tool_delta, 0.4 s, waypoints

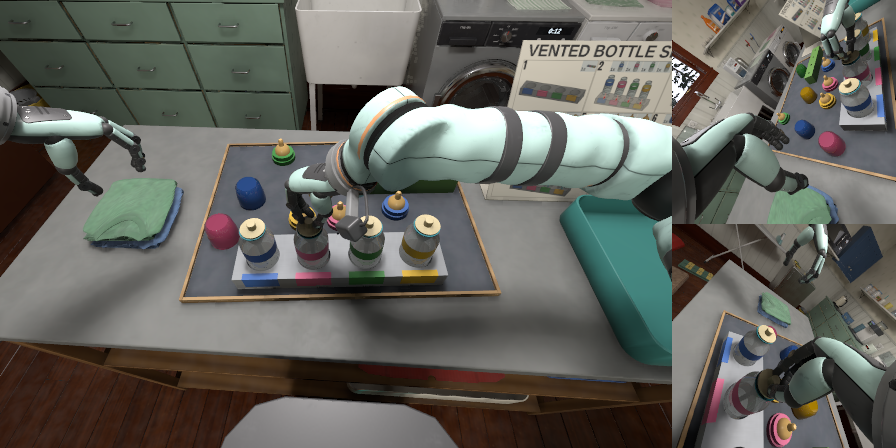R -42 342 259, -6 100 -1, -84 -5 54, 8, tips 13 27 104, 19 50 106, 4 44 103. L -302 278 286, 0 100 0, -63 0 -78, 46, tips 12 -10 105, 18 -68 105, 3 -69 105. Base. Head 3 45. Camera 492, -1 81 59, 100 1 0

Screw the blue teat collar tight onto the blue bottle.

R469490479502501475531t500482500i499517499m500520501 L500500500500500500501t500502500i500500500m500499500 B500500500
